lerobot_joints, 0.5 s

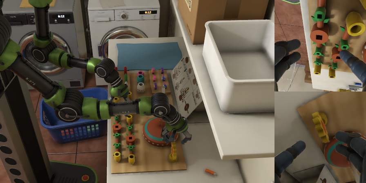R joints -10 29 67 -4 -55 -160, 708 -94 155, 1 15 -99, -100 9 0, 48, tips 0 -33 145, 12 32 146, -12 32 146. L joints -14 -17 113 3 -54 -146, 416 72 104, 1 -43 -90, 98 19 -8, 63, tips 0 41 146, 12 -40 147, -12 -40 147. Torso joints 804. Base. Camera 707 -1022 1233, -13 74 -66, 99 17 0
{"right_j1.pos": -10.3, "right_j2.pos": 29.4, "right_j3.pos": 66.7, "right_j4.pos": -4.4, "right_j5.pos": -55.5, "right_j6.pos": -160.1, "right_grip.pos": 38, "right_thumb_x.pos": 0.0, "right_thumb_y.pos": -32.8, "right_thumb_z.pos": 145.2, "right_index_x.pos": 11.5, "right_index_y.pos": 31.9, "right_index_z.pos": 146.5, "right_middle_x.pos": -11.5, "right_middle_y.pos": 32.0, "right_middle_z.pos": 146.5, "left_j1.pos": -14.1, "left_j2.pos": -16.9, "left_j3.pos": 112.5, "left_j4.pos": 3.2, "left_j5.pos": -53.6, "left_j6.pos": -145.7, "left_grip.pos": 50, "left_thumb_x.pos": 0.0, "left_thumb_y.pos": 40.8, "left_thumb_z.pos": 145.6, "left_index_x.pos": 11.5, "left_index_y.pos": -39.7, "left_index_z.pos": 146.7, "left_middle_x.pos": -11.5, "left_middle_y.pos": -39.7, "left_middle_z.pos": 146.7, "t1.pos": 803.9, "forward.pos": 0.0, "left.pos": 0.0, "turn_left.pos": 0.0}

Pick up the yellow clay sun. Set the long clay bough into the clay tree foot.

{"right_j1.pos": -10.3, "right_j2.pos": 29.3, "right_j3.pos": 67.1, "right_j4.pos": -4.4, "right_j5.pos": -55.7, "right_j6.pos": -160.1, "right_grip.pos": 38, "right_thumb_x.pos": 0.0, "right_thumb_y.pos": -33.6, "right_thumb_z.pos": 145.6, "right_index_x.pos": 11.5, "right_index_y.pos": 32.5, "right_index_z.pos": 146.6, "right_middle_x.pos": -11.5, "right_middle_y.pos": 32.5, "right_middle_z.pos": 146.6, "left_j1.pos": -14.1, "left_j2.pos": -16.9, "left_j3.pos": 112.8, "left_j4.pos": 3.3, "left_j5.pos": -53.8, "left_j6.pos": -145.7, "left_grip.pos": 51, "left_thumb_x.pos": 0.0, "left_thumb_y.pos": 41.0, "left_thumb_z.pos": 145.6, "left_index_x.pos": 11.5, "left_index_y.pos": -40.5, "left_index_z.pos": 146.3, "left_middle_x.pos": -11.5, "left_middle_y.pos": -40.5, "left_middle_z.pos": 146.3, "t1.pos": 785.0, "forward.pos": 0.0, "left.pos": 0.0, "turn_left.pos": 0.0}
